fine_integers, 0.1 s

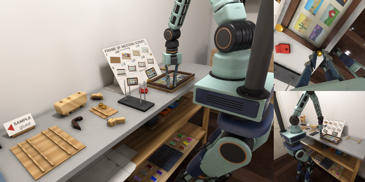R 367 -116 61, 0 0 -100, -65 -76 0, 23. Base. Camera -167 747 477, 63 -66 -41, -74 -66 -6
36676,-11607,6097,-29471,10781,1,2349,0,0,0

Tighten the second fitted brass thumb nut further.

36661,-11589,6109,-27534,15057,-6,0,1,14,0
